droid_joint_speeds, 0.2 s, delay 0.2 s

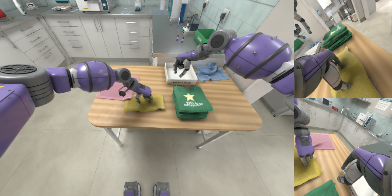R joints 97 48 -68 85 85 -60 0, 602 -174 970, -7 11 -99, 82 58 0, 12, tips 15 28 124, 15 65 125, 6 44 74, -10 40 66. L joints 104 28 -105 78 113 -39 -51, 521 14 819, 0 0 -100, -8 100 0, 32, tips 15 -14 124, 15 -78 125, 6 -43 72, -10 -40 64. Torso joints 433. Base. Head 0 52. Camera 161 0 1308, 62 0 -78, 0 -100 0

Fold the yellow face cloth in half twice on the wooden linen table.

[0.00, 0.00, 0.00, -0.01, 0.00, 0.00, 0.00, 0.87, 0.000, 0.000, 0.000, 0.000, 0.000, 0.000, 0.000, 0.000, 0.000, 0.000, 0.000, 0.000, 0.01, 0.02, 0.00, 0.02, 0.00, 0.00, 0.01, 0.75, -0.003, 0.020, 0.002, -0.001, -0.022, 0.002, 0.000, 0.000, 0.012, 0.000, 0.000, 0.012, 0.000, 0.000, 0.000, 0.00, 0.00, 0.00]
